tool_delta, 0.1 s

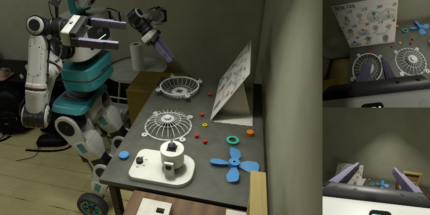R -153 272 863, 99 15 -5, -7 14 -99, 128. L 12 535 1277, 60 78 -16, -26 0 -97, 36. Base. Camera 773, -3 54 84, 100 6 0

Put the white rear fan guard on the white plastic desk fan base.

R501500500500500500500 L466519533504498494493 B500500500
